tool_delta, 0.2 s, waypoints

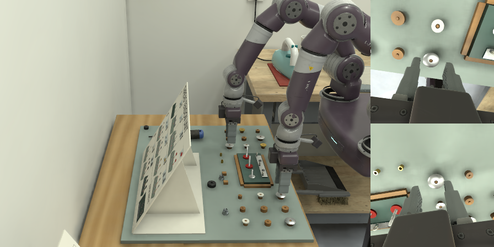R 161 720 1356, 0 100 -1, -2 1 100, 38. L 283 721 1067, -1 100 0, 0 0 100, 38. Base. Camera 781, 0 44 90, 100 0 0

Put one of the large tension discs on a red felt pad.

R501506502499501501500 L500499500500500500500 B500500500
